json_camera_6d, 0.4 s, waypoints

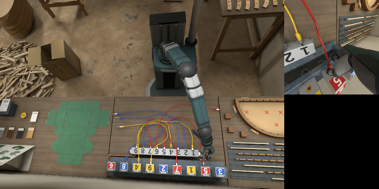R 385 407 1124, -32 89 31, 91 20 36, 10, tips 13 30 124, 16 65 125, 7 44 66. Base. Camera 1388, -14 -37 -92
{"arm": {"position": [0.385, 0.407, 1.124], "rotation": [-0.261, -0.399, 0.879, 0.909, 0.203, 0.363], "gripper": 0.010, "thumb": [0.013, 0.030, 0.124], "index": [0.016, 0.065, 0.125], "middle": [0.007, 0.044, 0.066]}, "base": [0.000, 0.000, 0.000]}

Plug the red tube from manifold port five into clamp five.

{"arm": {"position": [0.386, 0.395, 1.130], "rotation": [-0.262, -0.400, 0.878, 0.908, 0.206, 0.365], "gripper": 0.011, "thumb": [0.015, 0.029, 0.124], "index": [0.015, 0.064, 0.125], "middle": [0.007, 0.044, 0.070]}, "base": [0.000, 0.000, 0.000]}
